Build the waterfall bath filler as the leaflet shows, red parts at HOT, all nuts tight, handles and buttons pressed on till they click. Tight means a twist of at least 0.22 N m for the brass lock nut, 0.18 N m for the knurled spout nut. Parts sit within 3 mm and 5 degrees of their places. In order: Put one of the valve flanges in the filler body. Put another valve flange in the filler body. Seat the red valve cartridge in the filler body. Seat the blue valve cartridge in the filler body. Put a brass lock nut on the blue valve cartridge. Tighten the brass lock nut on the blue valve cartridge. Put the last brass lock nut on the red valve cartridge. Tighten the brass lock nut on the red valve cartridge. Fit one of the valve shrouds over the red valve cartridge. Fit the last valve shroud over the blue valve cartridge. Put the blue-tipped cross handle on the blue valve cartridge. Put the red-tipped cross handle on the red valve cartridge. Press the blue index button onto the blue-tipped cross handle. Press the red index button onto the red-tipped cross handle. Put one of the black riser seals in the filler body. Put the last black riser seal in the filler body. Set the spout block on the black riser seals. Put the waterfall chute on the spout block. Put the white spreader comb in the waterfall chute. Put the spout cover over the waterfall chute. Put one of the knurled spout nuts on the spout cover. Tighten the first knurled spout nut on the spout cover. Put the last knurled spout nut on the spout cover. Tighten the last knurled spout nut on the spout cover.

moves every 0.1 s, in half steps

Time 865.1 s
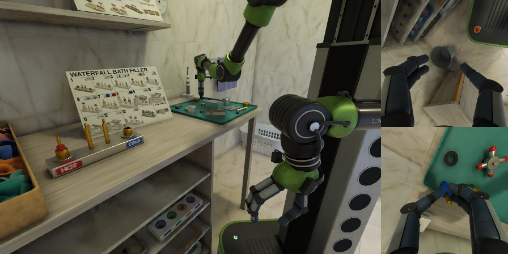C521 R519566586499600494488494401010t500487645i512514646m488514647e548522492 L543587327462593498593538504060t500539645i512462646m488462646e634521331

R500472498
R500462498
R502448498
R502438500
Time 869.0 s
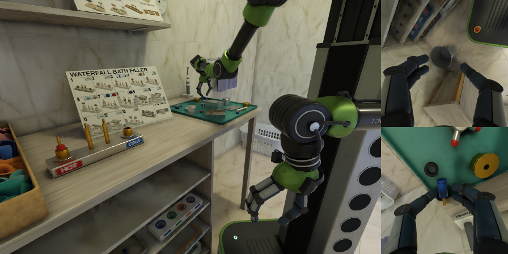C521 R523569585494599508408497461029t500476645i512522646m488523646e545518495 L543587327462593498593538504060t500539645i512462646m488462646e634521331

R500532498
R500524498502500500500
R500520498
R502512498
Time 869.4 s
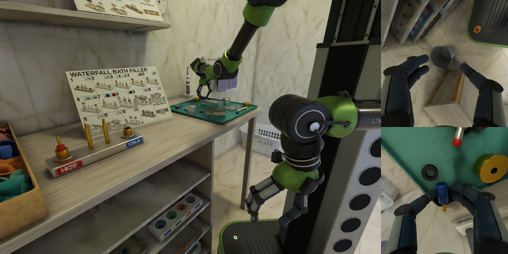C521 R523573585494599509408497461029t500476645i512522646m488523646e545519495 L543587327462593498593538504060t500539645i512462646m488462646e634521331

R502508498
hold
hold
hold
hold
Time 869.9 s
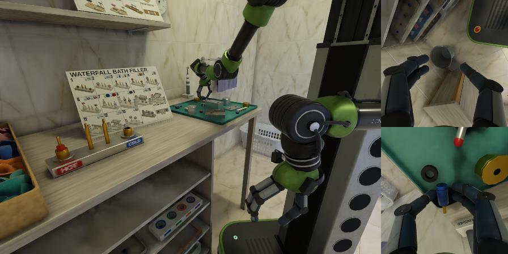C521 R523574585494599509408497461029t500476645i512522646m488523646e545519494 L543587327462593498593538504060t500539645i512462646m488462646e634521331

Rt500505500i500496500m500496500
hold
Rt500505500i500496500m500496500
Rt500505500i500496500m500496500
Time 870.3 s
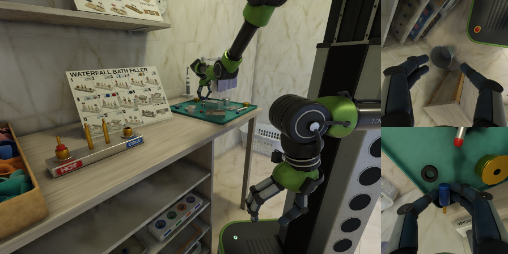C521 R524574585494599509408497461021t500481645i512519646m488519646e545519494 L543587327462593498593538504060t500539645i512462646m488462646e634521331

Rt500505500i500496500m500496500
Rt500499500i500501500m500496500
Rt500501500i500499500m500499500
Rt500505498i500496499m500498499
